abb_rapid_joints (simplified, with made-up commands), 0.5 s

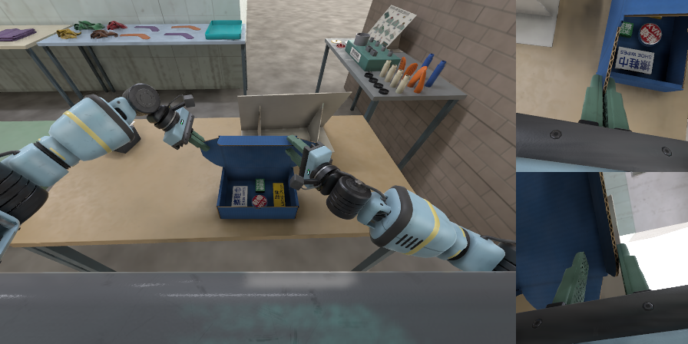R joints 47 43 -62 120 -21 -38 -16, 517 -94 1068, 88 47 -6, 6 2 100, 34. L joints 78 37 -66 75 98 -71 -62, 572 167 1018, 11 -58 -81, -99 0 -14, 2. Torso joints 513. Base. Head 0 49. Camera 97 0 1435, 66 0 -75, 0 -100 0
T_ROB_R: MoveAbsJ [47.0,43.1,-61.7,119.8,-20.6,-38.0,-16.0], v10, fine, tool0;
T_ROB_R: g_MoveTo 34.5;
T_ROB_L: MoveAbsJ [77.9,37.2,-66.3,74.8,97.7,-70.8,-62.2], v10, fine, tool0;
T_ROB_L: g_MoveTo 2.2;
Set_torso [512.6];
Set_base [0.0,0.0,0.0];
Set_head [-0.1,48.8];

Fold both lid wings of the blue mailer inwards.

T_ROB_R: MoveAbsJ [73.5,55.3,-72.4,121.5,35.3,-44.2,-26.4], v300, fine, tool0;
T_ROB_R: g_MoveTo 40.5;
T_ROB_L: MoveAbsJ [77.8,37.3,-66.1,74.9,98.1,-70.6,-62.5], v10, fine, tool0;
T_ROB_L: g_MoveTo 0.4;
Set_base [-0.1,0.0,0.0];
Set_head [-0.1,48.7];
